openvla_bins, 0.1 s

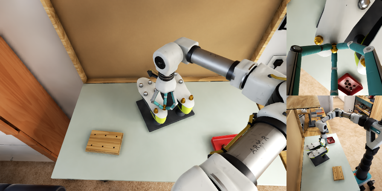R 100 51 798, 7 61 79, 94 -30 15, 13, tips 0 -13 198, 11 6 199, -11 7 199. Camera 852, -7 -61 -79

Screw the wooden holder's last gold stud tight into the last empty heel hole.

128 128 128 131 152 159 1 128 128 128 127 129 128 128 128 128
